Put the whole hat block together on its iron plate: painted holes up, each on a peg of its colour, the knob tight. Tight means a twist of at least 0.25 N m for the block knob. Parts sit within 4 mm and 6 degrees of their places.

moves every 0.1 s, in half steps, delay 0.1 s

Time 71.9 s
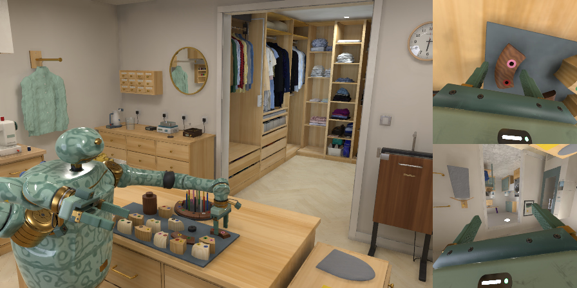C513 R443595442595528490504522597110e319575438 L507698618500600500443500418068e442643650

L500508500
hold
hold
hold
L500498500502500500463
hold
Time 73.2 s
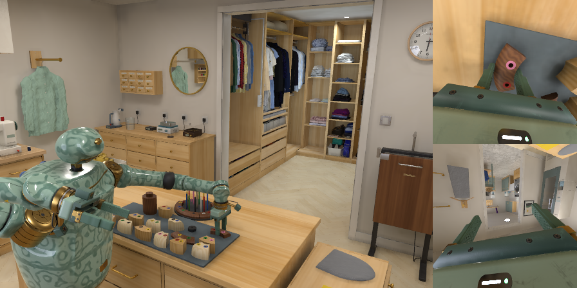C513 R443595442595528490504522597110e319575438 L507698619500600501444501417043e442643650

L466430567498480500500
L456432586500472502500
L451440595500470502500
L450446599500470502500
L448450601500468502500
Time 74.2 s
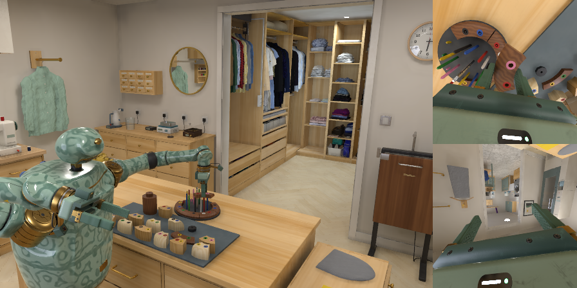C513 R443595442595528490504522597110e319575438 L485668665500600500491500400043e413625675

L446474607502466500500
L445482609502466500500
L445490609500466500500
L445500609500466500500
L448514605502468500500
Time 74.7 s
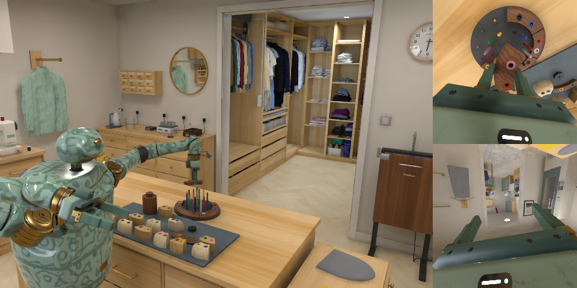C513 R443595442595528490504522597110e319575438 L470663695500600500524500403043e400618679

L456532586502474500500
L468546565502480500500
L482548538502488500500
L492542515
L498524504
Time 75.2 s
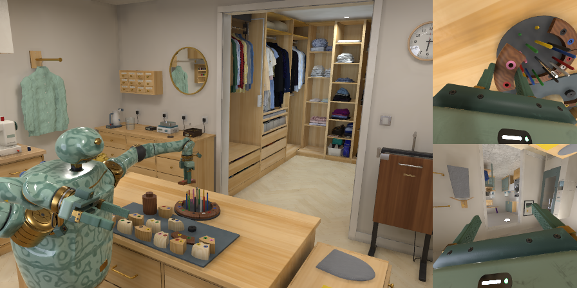C513 R443595442595528490504522597110e319575438 L460672716500600500545500411043e397617679

hold
L500498498500500500500
hold
L500502498
L502518500500498500500
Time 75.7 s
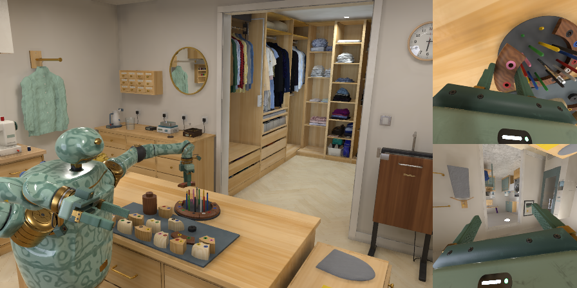C513 R443595442595528490504522597110e319575438 L460675717500600501545501411043e397618679

L502536500
L502550500500498500500
L502558500
L500554500
L498546500
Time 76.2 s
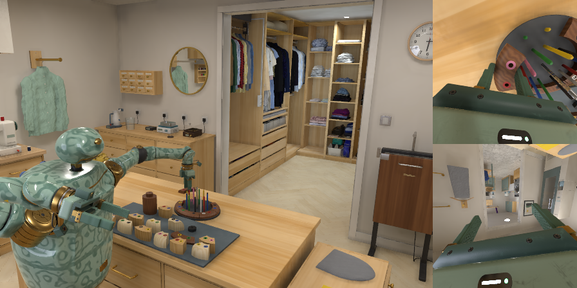C513 R443595442595528490504522597110e319575438 L460685717500600500546500411043e399620679

L500532500
L500520500
L500510500
hold
hold
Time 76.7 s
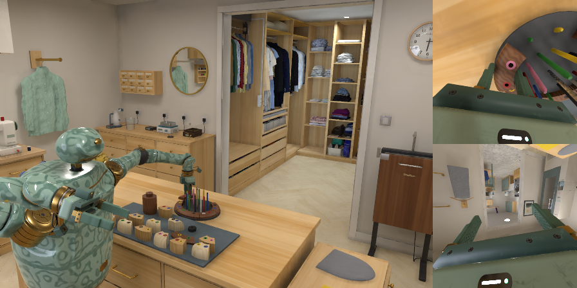C513 R443595442595528490504522597110e319575438 L460694717500600501547501412043e401621679

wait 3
L498502500502500500500
L498506500
L498506500
L498504500
L498502498
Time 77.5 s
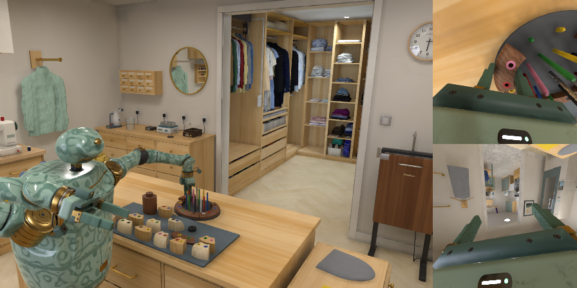C513 R443595442595528490504522597110e319575438 L460695717500600501547501412043e400621679

L498502498
L498502498
L500504498
L500504500
L500504502
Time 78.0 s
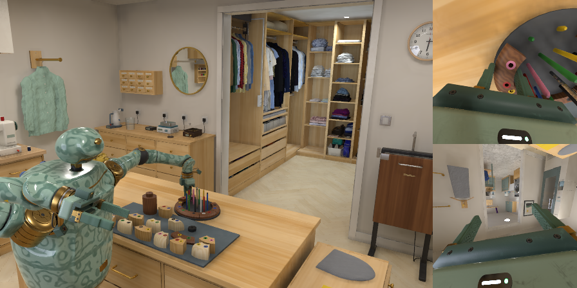C513 R443595442595528490504522597110e319575438 L460696716500600501547501412043e400621679

L500504502
L500506500
L498506500
L496506500
L496504500
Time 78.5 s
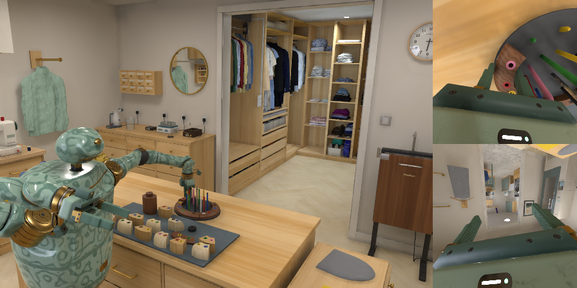C513 R443595442595528490504522597110e319575438 L460698716500600502547501412043e401622679

L496502500500500500500
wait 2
L500498500500500500500
hold
L498498500
hold
L500498500
hold
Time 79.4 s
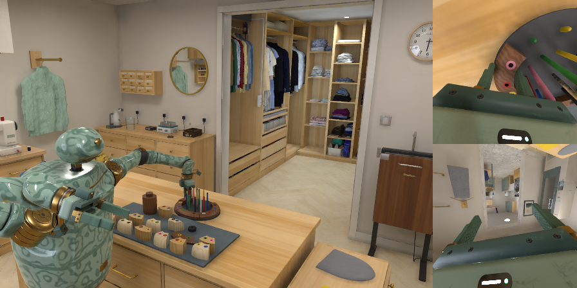C513 R443595442595528490504522597110e319575438 L460698717501600502547501412043e400622679

hold
hold
L500500500500500500510
L498500500500500500509
hold
L496498500
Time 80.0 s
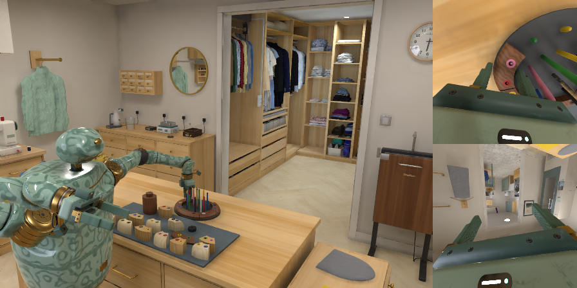C513 R443595442595528490504522597110e319575438 L460698717501600502547501412052e401622679

hold
hold
hold
L500478500
L500444500
L500410500
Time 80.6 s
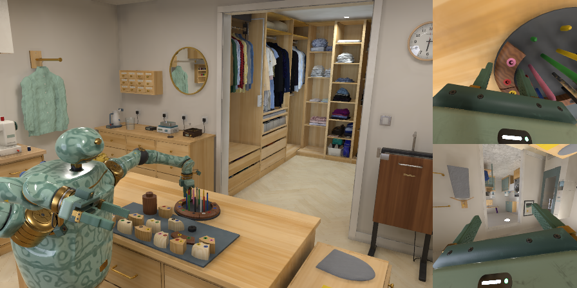C513 R443595442595528490504522597110e319575438 L460696716501600502547501412052e400621679

L500382498500500502500
L510380483500490500500
L525400459502474496497
L540432434507456493500
L552462413509440489500
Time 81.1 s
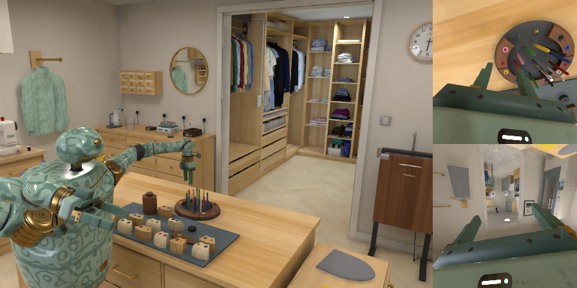C513 R443595442595528489504522597110e319575438 L462668712502600503555502416048e396616680

L553484405512430487500
L547498403513426489500
L539506406515428492500
L531512407515428494500
L519516406515428496500
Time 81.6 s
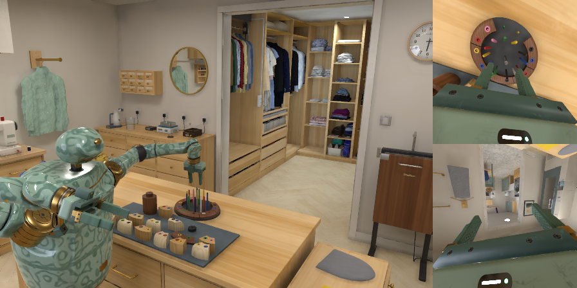C513 R443595442595528489504522597110e319575438 L475664688505598519594502465049e400618679

L509522402516428498500
L503524400516430500500e571526474
L496526397514432504500e572504470
L490522392513434506500e575490464
L485524386513434508500e582488455
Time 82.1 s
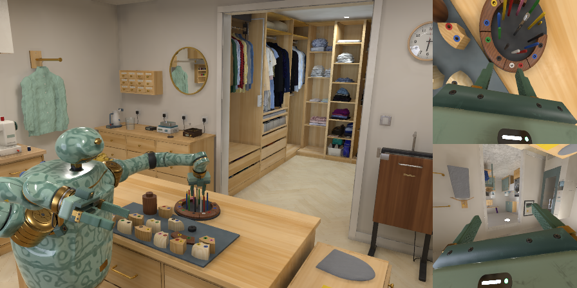C513 R443595442595528489504522597110e319575438 L477670661488594532595501532049e417625673

L483526381513436510500e580492449
Re500504496 L484526377511438511500e577496442
L484526375507442511500e569502439
L484526373505446511500e564512437
L488524380505450511500e555518438
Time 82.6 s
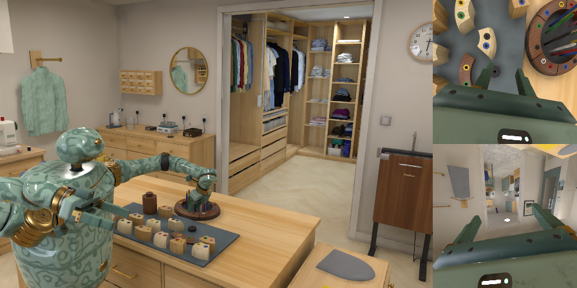C513 R443595442595528489504523597110e319575438 L473676628462588530561499579049e438623659

L492522394503456510500e545520445
L494518413499464508500e531522457
L495514435497474506500e520526468
L497508457498484504500
L498504482
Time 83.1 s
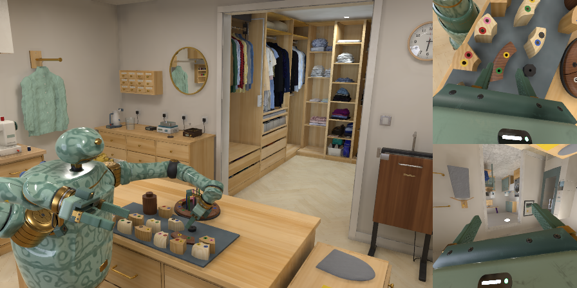C513 R443595442595528489504523597110e319575438 L471681602447583517528499596049e449628644

hold
hold
hold
L498516500
L494534501498500500500
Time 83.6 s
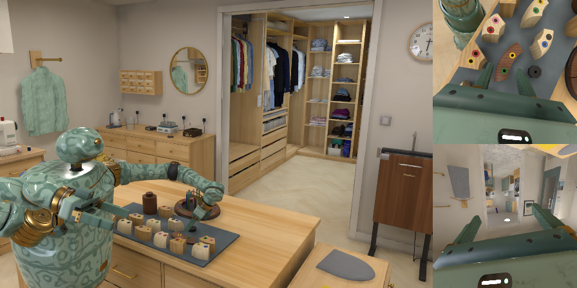C513 R443595442595528490504522597110e319575438 L470682599446583515525500597049e450630643

L494544501
L498542502
L500534500
L500522500
L498510500
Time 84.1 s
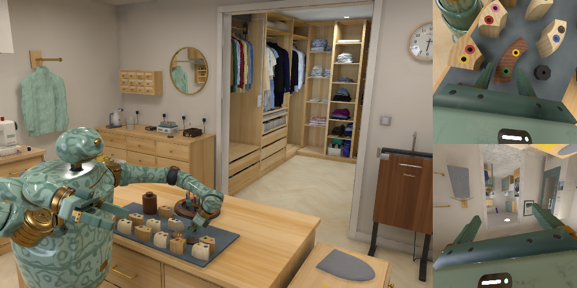C513 R443595442595528490504522597110e319575438 L470692599446583514525501597049e449636643

hold
hold
L500500502
L500502502
L500506502500502500500
L500508500
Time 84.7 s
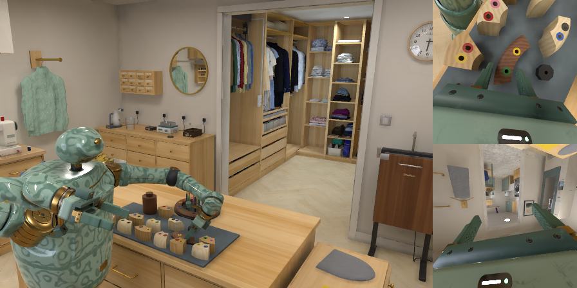C513 R443595442595528490504522597110e319575438 L469694600446583514525501597049e449637643

L500508500
L500508500
L500506500
hold
L498500500
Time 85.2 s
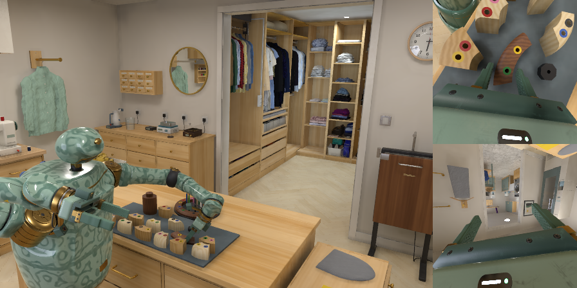C513 R443595442595528490504522597110e319575438 L470696600446583514526501596049e449638643

L498500500
hold
L500500500
L500508500502500498500
L500514500
L500510500
hold
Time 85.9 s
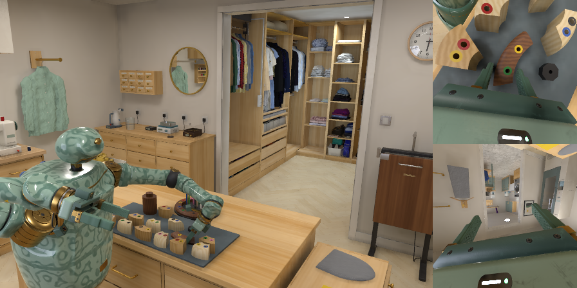C513 R443595442595528490504522597110e319575438 L470698600446583515526499597049e449639642

hold
hold
L498500500500498500479
hold
L500500500500500500500
hold
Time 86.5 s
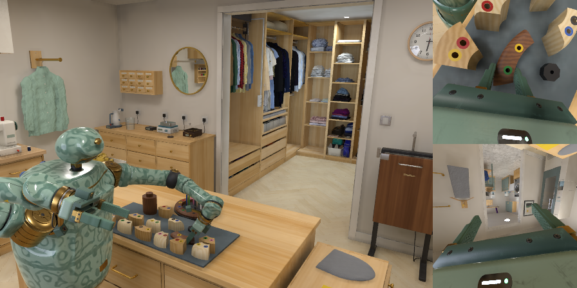C513 R443595442595528490504522597110e319575438 L470699600446583515526499597039e449639642

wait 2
L500472500
L500442504500502500500
L496418518500508500500
L493404540500514500500
L494406568500526502500
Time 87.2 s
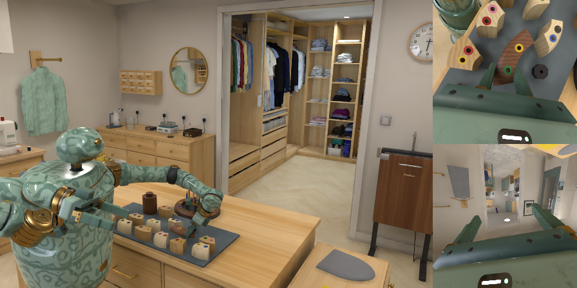C513 R443595442595528490504522597110e319575438 L470688601447583516528499596039e449633645

L495420594502538502500e471400541
L497438612502546502500e463396538
L500450621502552502500e453414541
L504460623502554500500e447440538
L510470626502556500500
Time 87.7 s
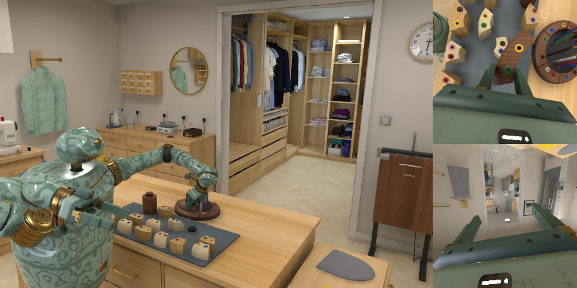C513 R443595442595528490504522597110e319575438 L469668627456584533560500580039e440609656

L516476629502560500500
L522480627502564500500
L526484628502568500500
L530490624504570500500
L535494619504572498500e430560546
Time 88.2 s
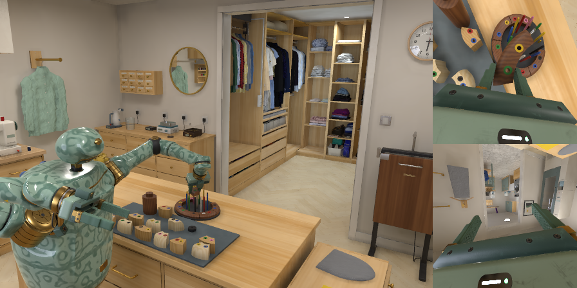C513 R443595442595528490504522597110e319575438 L474662661482584551594500534039e422604669

L537498613502574498500e427578544
L536502609502574498500e430574532
L535502597504574498500e435560521
Re500502496 L531504584504576498500e440548515
L526506575502576498500e445540510
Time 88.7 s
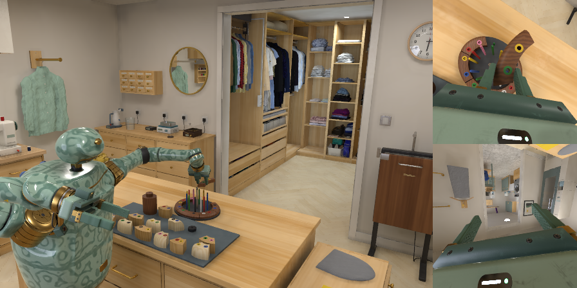C513 R443595442595528490504522597110e319575438 L484662690518584551594500467039e404621678

L517510566502574498500e453538507
L514512558500576498500
L504516551500576498500
L497516544500574498500
L485520541500574498500
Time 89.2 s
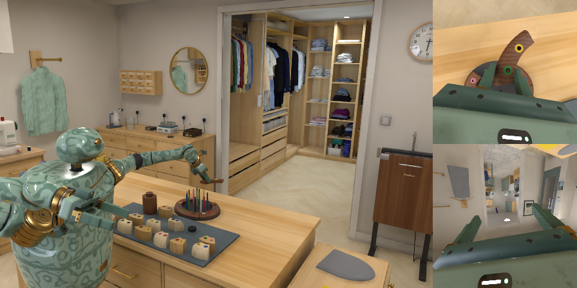C513 R443595442595528490504522597110e319575438 L489665707547584526549500413039e392629680

L476522535500572498500e500506500
L470522531500564498500e508504499
L469520525500556498500
L472518519502542500500
L478514514502528500500
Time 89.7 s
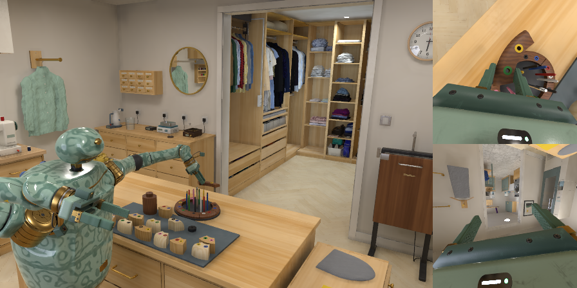C513 R443595442595528490504522597110e319575438 L483671716554584492488498401039e393630680

L487510507502516500500
hold
hold
hold
L500516502
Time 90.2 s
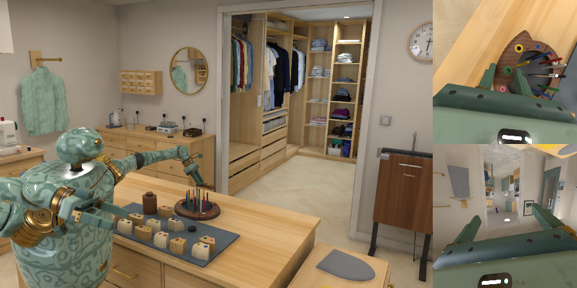C513 R443595442595528490504522597110e319575438 L480673718553584486475500403039e395628680

L500536504
L500550504e508492501
L500558502e512488499
L498556500e514490500
L498546500
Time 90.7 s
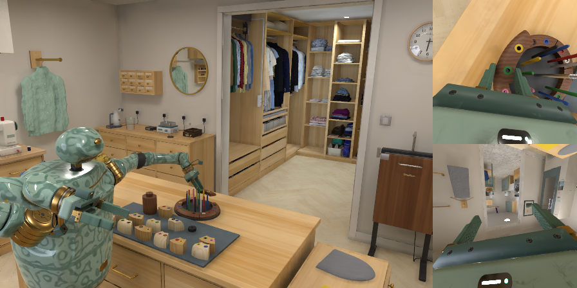C513 R443595442595528490504522597110e319575438 L480686718553584486475499403039e397627679

L498532502
L500520502
L500510500
hold
hold
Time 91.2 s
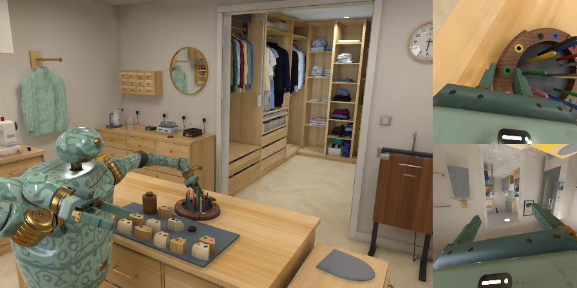C513 R443595442595528490504522597110e319575438 L480692718553584486475500403039e400626679

hold
L500500500498500500500
L500504500
L500506500
L500506500500500498500
L498504500
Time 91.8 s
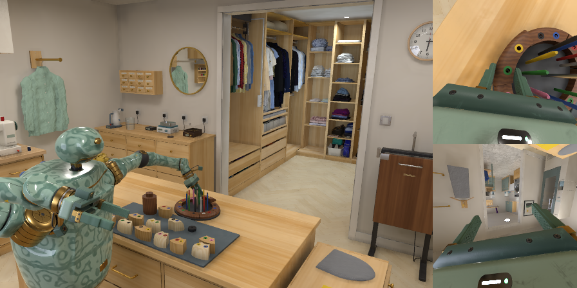C513 R443595442595528490504522597110e319575438 L480693718553584485475499403039e401625679

L496504498
hold
L498502498
L498502498
L500504500
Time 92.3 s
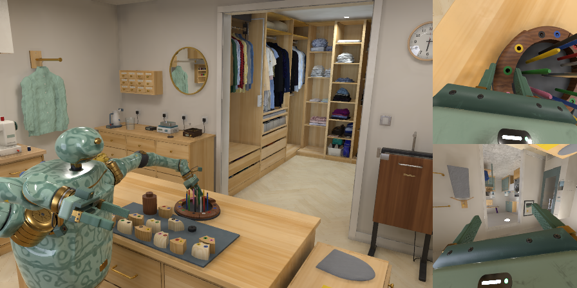C513 R443595442595528490504522597110e319575438 L480694718553583485475499403039e401625679

L502506502
L502508502
L500506502
hold
hold
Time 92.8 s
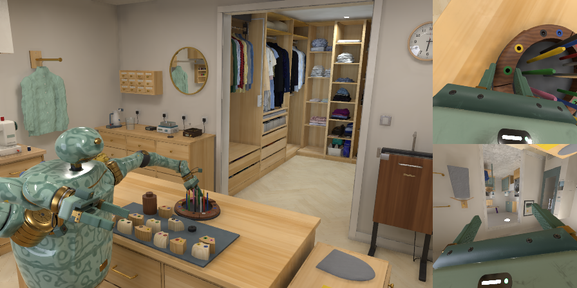C513 R443595442595528490504522597110e319575438 L480696718553583485475499403039e403625678

L500500502500500500510
L500500502500500500508
hold
hold
hold
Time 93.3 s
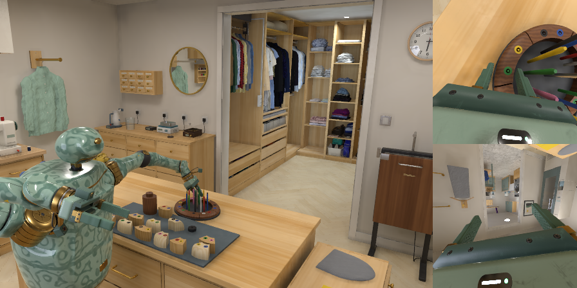C513 R443595442595528490504522597110e319575438 L480696718553583485475499403047e403625678

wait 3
L500492500
L500466498
L500434498e463502510
Re501502494 L498400500e463496508
L493384493500502502528
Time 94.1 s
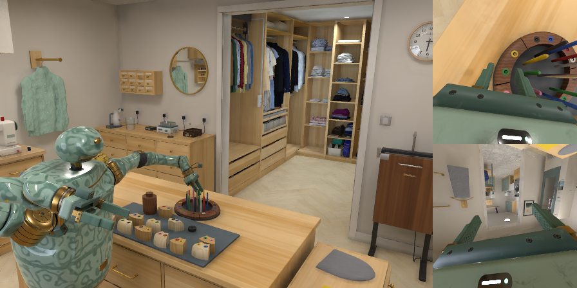C513 R443595442595528490504523597110e319575437 L480686718554583485475499403047e399625679

L472410461503506510500
L448448426506512521500
L430478407509514525500
L421498398511516529500
L417512394511518531500e436502495
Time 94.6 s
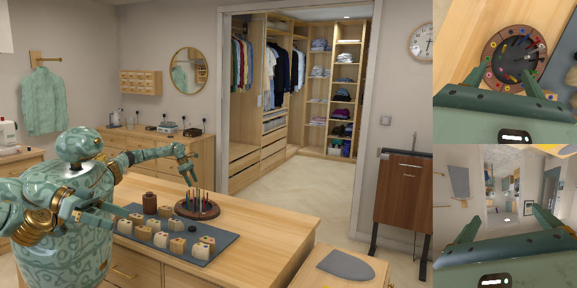C513 R443595442595528489504522597110e319575437 L468669702540591487467501405075e382626680

L415520394511520531500e446500494
Re499498506 L413526398511520531500e453492493
L415530402511520531500e462484494
L421534413511518529500e472484495
L434536426511516525500e486488496
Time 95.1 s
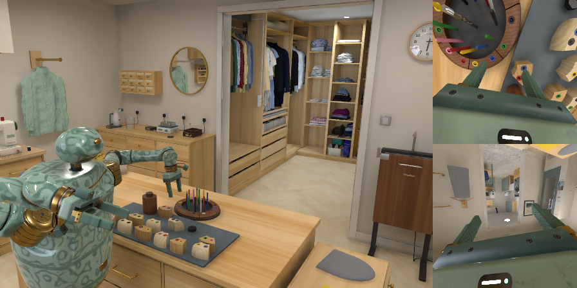C513 R443595442595528489504522597110e319575438 L445675676512599495452502412075e367625679

L452538446508512519500
L472534467503508512500
L486520484
hold
L496500498
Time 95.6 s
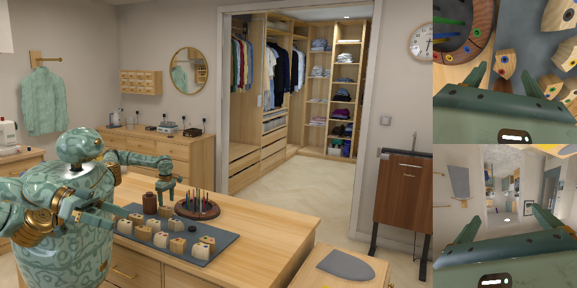C513 R443595442595528490504523597110e319575438 L436683666500600501446501416075e364623678

L498500498
hold
hold
L500518500
L500536500
L500544500
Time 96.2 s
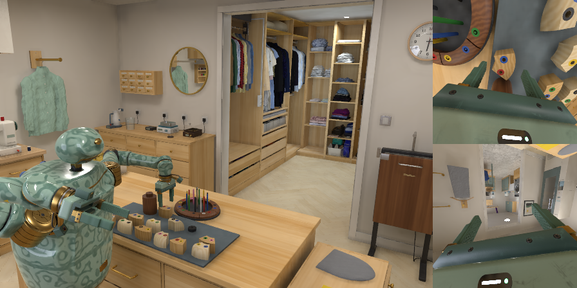C513 R443595442595528490504522597110e319575438 L436684666500600500446500416075e364623678

L500542500
L500532500
L500520500
L498510500
hold
